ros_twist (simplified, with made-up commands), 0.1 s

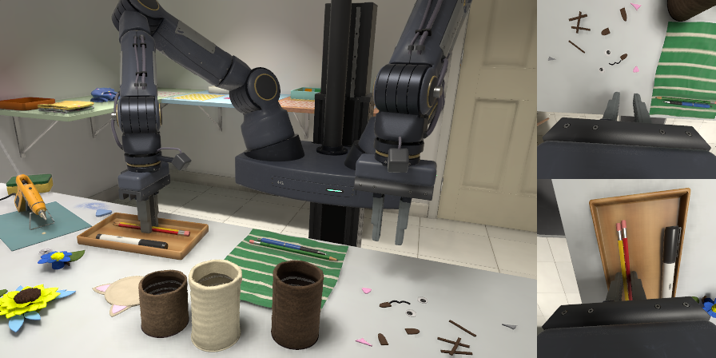R 466 -254 757, 0 0 -100, 99 12 0, 14. L 462 210 826, 0 0 -100, 0 -100 0, 24. Base. Camera 1059 250 1105, -88 -36 -32, -38 92 1

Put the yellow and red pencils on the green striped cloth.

right_twist: {linear: {x: 0.000, y: -0.001, z: 0.040}, angular: {x: 0.00, y: 0.00, z: 0.00}}
right_gripper: {position: 0.012}
left_twist: {linear: {x: 0.000, y: -0.001, z: -0.010}, angular: {x: 0.00, y: 0.00, z: -0.26}}
left_gripper: {position: 0.024}
cmd_vel: {linear: {x: 0.000, y: 0.000}, angular: {z: 0.00}}
